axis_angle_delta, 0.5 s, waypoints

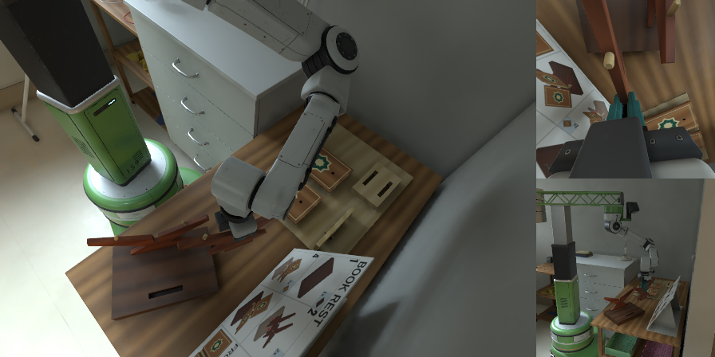R 594 -165 151, 0 0 -100, -79 61 0, 12. Base. Camera 728 -381 776, -19 52 -83, 88 47 9

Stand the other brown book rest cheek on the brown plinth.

position: -9.6 -16.1 -0.2; rotation: -0.01 0.00 -1.00 7.8; gripper: 0.0
base: 0.0 0.0 0.0
